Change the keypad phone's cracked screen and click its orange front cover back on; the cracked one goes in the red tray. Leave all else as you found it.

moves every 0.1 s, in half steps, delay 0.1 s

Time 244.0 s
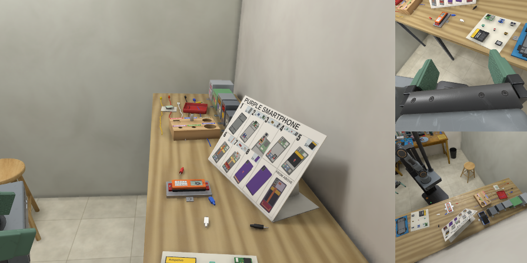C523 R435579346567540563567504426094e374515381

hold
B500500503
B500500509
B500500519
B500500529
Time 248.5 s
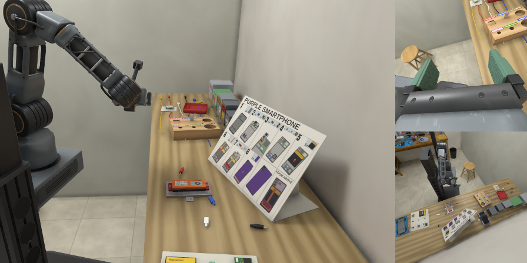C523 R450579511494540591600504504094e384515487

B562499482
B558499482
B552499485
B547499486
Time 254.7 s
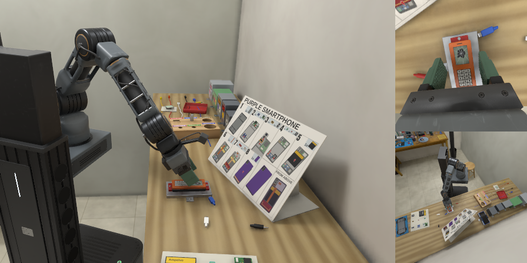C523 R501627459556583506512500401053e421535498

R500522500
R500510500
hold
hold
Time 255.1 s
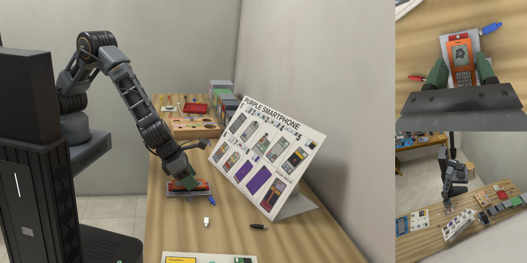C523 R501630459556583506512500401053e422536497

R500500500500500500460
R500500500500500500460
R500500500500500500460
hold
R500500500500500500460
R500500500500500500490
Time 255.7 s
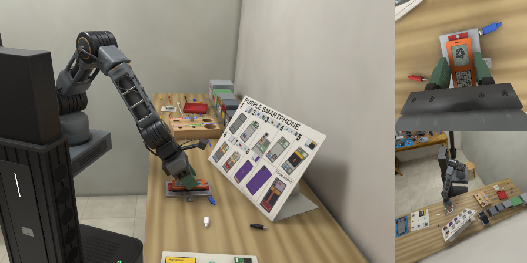C523 R501630459556583506512500401044e422536497

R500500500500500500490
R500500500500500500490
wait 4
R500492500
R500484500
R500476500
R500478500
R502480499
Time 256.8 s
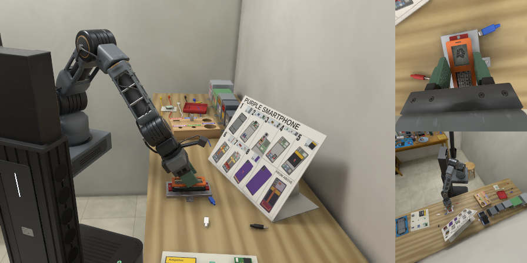C523 R501627459556583506512500401045e421535498

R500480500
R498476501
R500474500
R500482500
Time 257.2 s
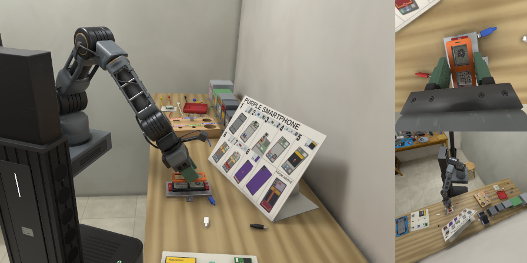C523 R501622459556583506512500401045e419533500

hold
hold
R494498483
R487494462
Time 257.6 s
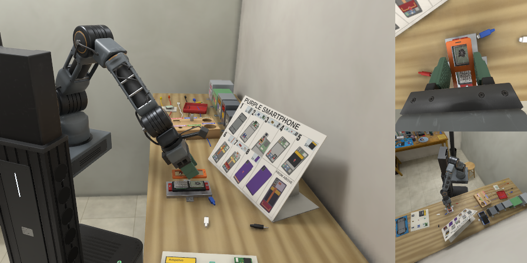C523 R501621459556583506512500401044e419533499

R481496436
R476500420
R472510409
R472522409
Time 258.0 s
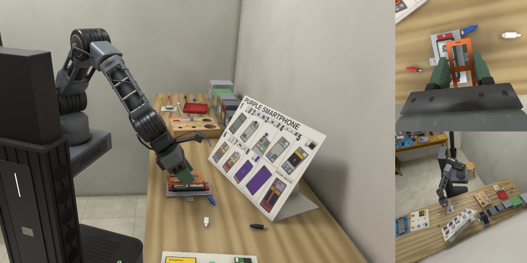C523 R497620444556583506512500401044e418537491

R478538428
R486552454
R493554477
R497548495
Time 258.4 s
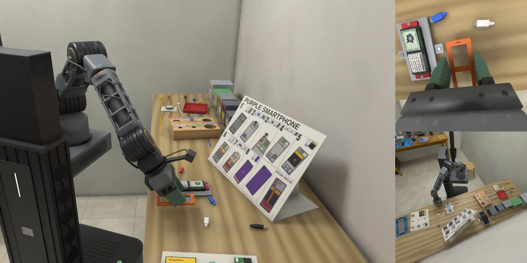C523 R492630430556583506512500401044e419545483

R500536500
R501524502502500499500
R500510500
hold
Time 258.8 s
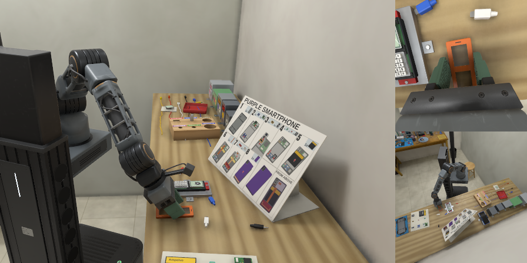C523 R492636430556583506512500401044e420548481

hold
R499504503500500500513
R501502502
R501500502
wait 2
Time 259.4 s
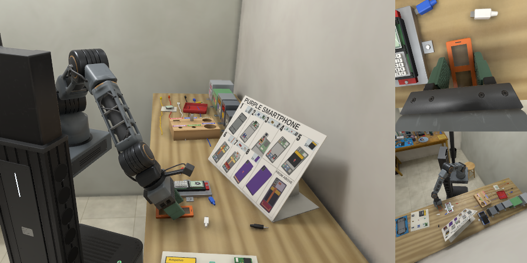C523 R492636430556583506512500401056e420548482

hold
R500500500
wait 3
R500482500
R501464502500500500489
R505444511
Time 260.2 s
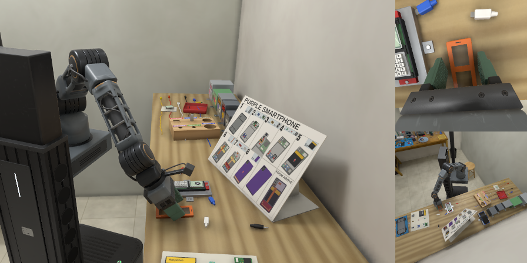C523 R492633430556583506512500401057e419546483

R513434525
R524446548
R535468570502500499500
R544486583501500497500
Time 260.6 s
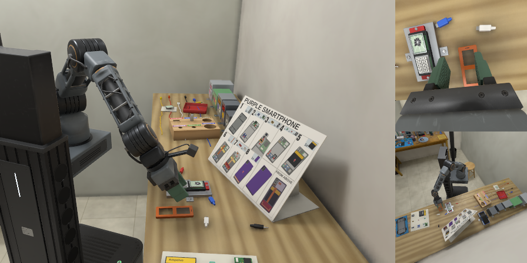C523 R496622438556583506512500401046e419539490

R544498583501500497500
R539510579501500497500
R534518568
R523526546
